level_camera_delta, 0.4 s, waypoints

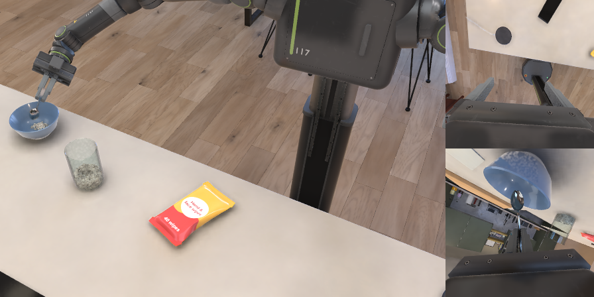R -500 832 1047, -23 32 -92, 87 49 -4, 6. L 487 582 646, 0 100 0, -92 0 39, 110. Camera 965, 1 70 71, 100 -1 0

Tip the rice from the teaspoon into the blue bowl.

R508471479534495500498 L500500500500500500500
